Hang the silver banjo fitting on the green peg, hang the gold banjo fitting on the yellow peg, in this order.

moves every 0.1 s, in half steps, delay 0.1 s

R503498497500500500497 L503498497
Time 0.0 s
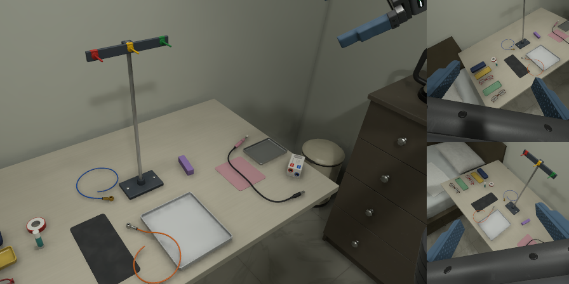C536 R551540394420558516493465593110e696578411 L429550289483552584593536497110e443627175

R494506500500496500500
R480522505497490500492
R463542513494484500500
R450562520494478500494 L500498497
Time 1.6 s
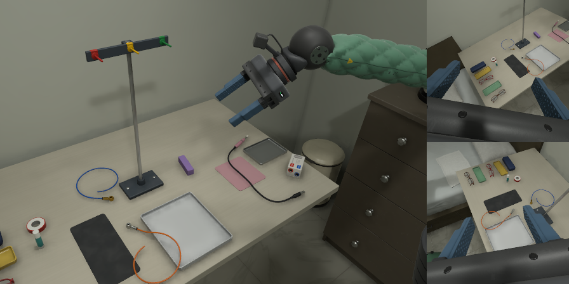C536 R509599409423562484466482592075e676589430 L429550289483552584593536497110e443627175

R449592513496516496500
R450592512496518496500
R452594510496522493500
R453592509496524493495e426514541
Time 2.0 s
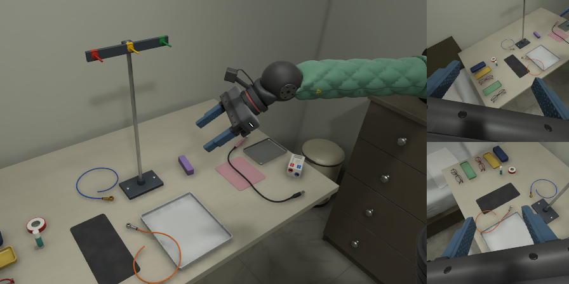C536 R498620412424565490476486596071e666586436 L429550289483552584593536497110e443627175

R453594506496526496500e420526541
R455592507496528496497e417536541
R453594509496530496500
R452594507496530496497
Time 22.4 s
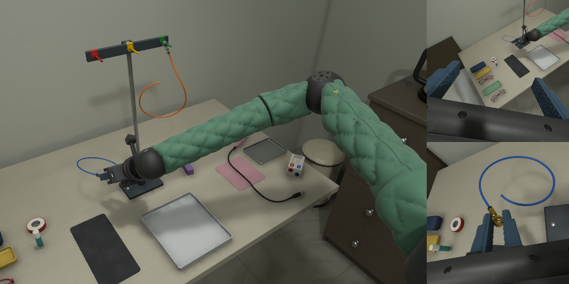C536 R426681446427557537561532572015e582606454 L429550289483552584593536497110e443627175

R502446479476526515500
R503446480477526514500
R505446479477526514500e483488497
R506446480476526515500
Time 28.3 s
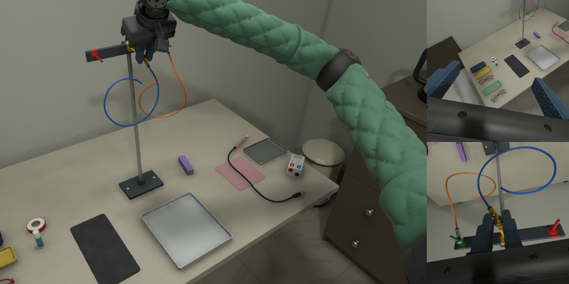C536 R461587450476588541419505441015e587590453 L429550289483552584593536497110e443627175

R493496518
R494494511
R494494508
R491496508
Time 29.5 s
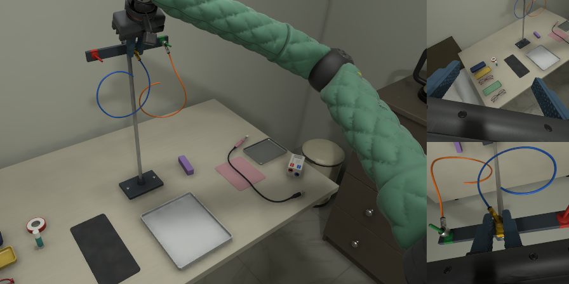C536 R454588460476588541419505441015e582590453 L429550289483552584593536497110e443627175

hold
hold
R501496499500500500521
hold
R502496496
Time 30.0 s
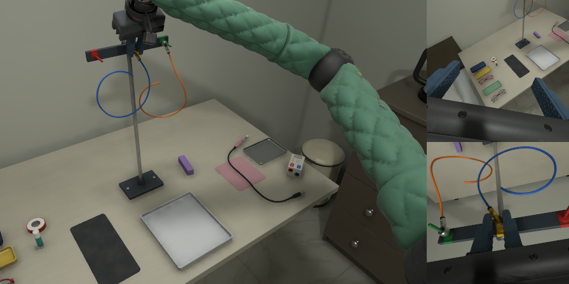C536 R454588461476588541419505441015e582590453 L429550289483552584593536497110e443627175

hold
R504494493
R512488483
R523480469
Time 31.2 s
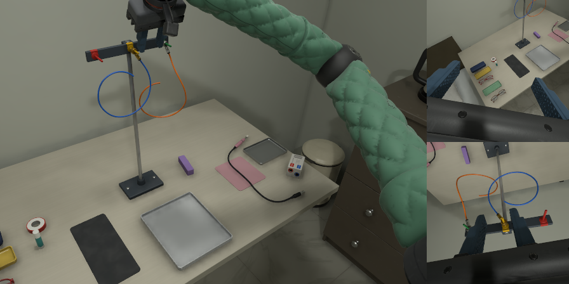C536 R467575441476588541419505441036e586587453 L429550289483552584593536497110e443627175

R507490490
hold
hold
hold
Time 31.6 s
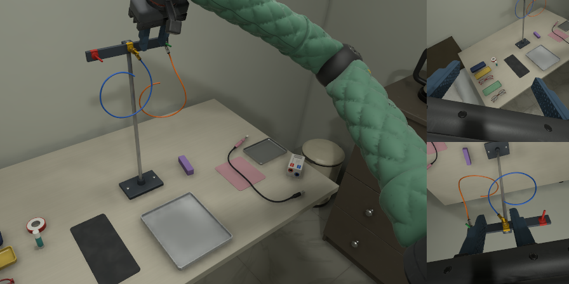C536 R468574440476588541419505441036e586587453 L429550289483552584593536497110e443627175

hold
hold
hold
hold
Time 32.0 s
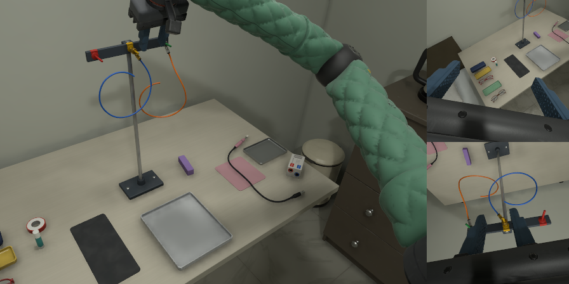C536 R468574440476588541419505441036e586587453 L429550289483552584593536497110e443627175

hold
hold
hold
hold
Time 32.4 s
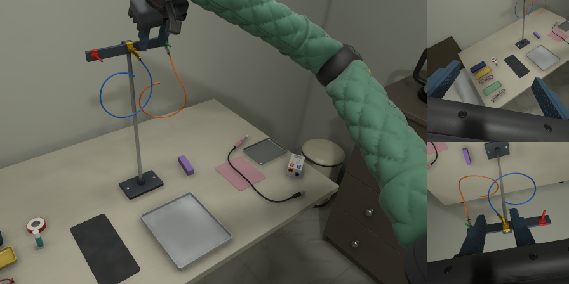C536 R468574440476588541419505441036e586587453 L429550289483552584593536497110e443627175

hold
hold
hold
hold
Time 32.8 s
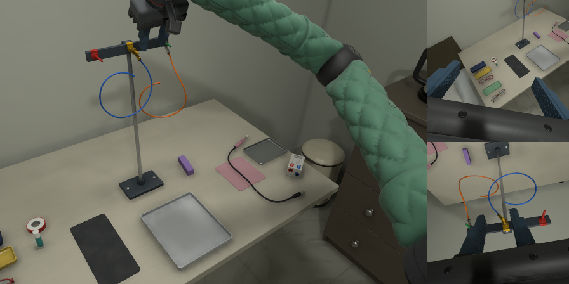C536 R468574440476588541419505441036e586587453 L429550289483552584593536497110e443627175

hold
hold
hold
hold
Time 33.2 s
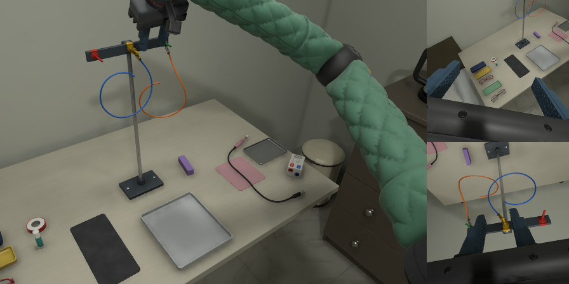C536 R468574440476588541419505441036e586587453 L429550289483552584593536497110e443627175

hold
hold
hold
hold
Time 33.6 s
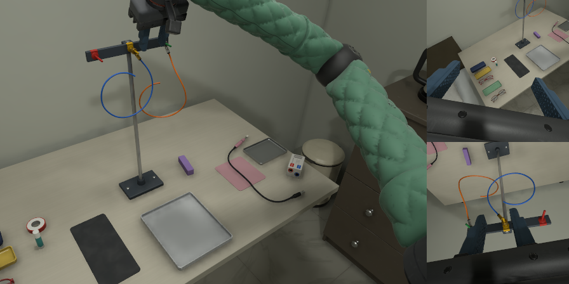C536 R468574440476588541419505441036e586587453 L429550289483552584593536497110e443627175

done
